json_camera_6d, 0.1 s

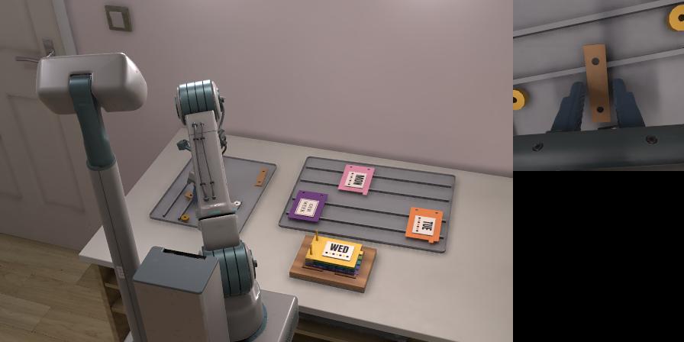R -172 68 2037, -20 72 66, 44 -54 72, 29. Base. Camera 1285, -6 -80 -59
{"arm": {"position": [-0.172, 0.068, 2.037], "rotation": [-0.877, -0.432, 0.209, 0.438, -0.541, 0.718], "gripper": 0.029}, "base": [0.000, 0.000, 0.000]}

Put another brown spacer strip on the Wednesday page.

{"arm": {"position": [-0.173, 0.075, 2.042], "rotation": [-0.876, -0.432, 0.213, 0.442, -0.545, 0.713], "gripper": 0.029}, "base": [0.000, 0.000, 0.000]}
